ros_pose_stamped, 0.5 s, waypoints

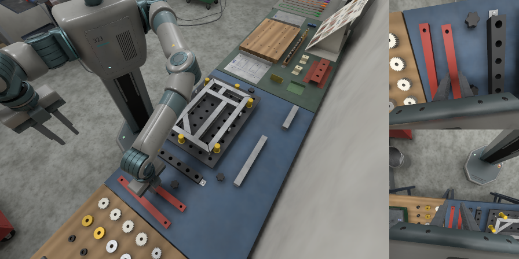R 426 -316 256, 0 1 -100, -24 97 1, 38. L 657 -177 18, 0 0 -100, -31 95 0, 25. Base. Camera 913 -157 755, -44 30 -85, 60 80 -2
right_pose: {position: {x: 0.4260, y: -0.3161, z: 0.2558}, orientation: {x: -0.122, y: 0.993, z: 0.003, w: 0.000}}
right_gripper: {position: 0.0379}
left_pose: {position: {x: 0.6575, y: -0.1771, z: 0.0180}, orientation: {x: -0.157, y: 0.988, z: 0.002, w: 0.000}}
left_gripper: {position: 0.0247}
base: {forward: 0.0000, left: 0.0000, turn_left: 0.000}

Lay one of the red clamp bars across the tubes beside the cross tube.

right_pose: {position: {x: 0.4255, y: -0.3160, z: 0.2563}, orientation: {x: -0.122, y: 0.993, z: 0.002, w: 0.000}}
left_pose: {position: {x: 0.6373, y: -0.1172, z: 0.1143}, orientation: {x: -0.157, y: 0.988, z: 0.001, w: 0.001}}
left_gripper: {position: 0.0134}
